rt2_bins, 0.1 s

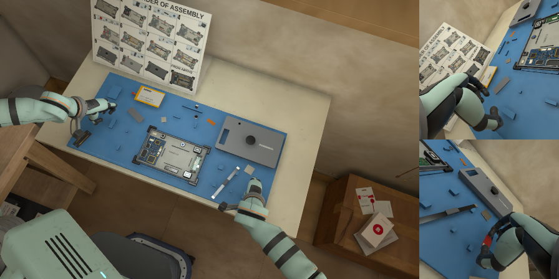R 464 -284 27, 0 0 -100, 100 -3 0, 11, tips 14 23 90, 15 56 91, 5 38 53. L 509 234 95, 0 0 -100, -91 42 0, 14, tips 14 -21 91, 14 -58 91, 5 -37 62. Base. Camera 223 -206 996, 35 10 -93, 36 -93 3

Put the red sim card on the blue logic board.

0 128 147 128 128 128 130 255 128 128 128 128 128 128 128 128 128 128 128 128 128 128 128 209 128 128 128 128 128 128 128 128 128 128 128 128
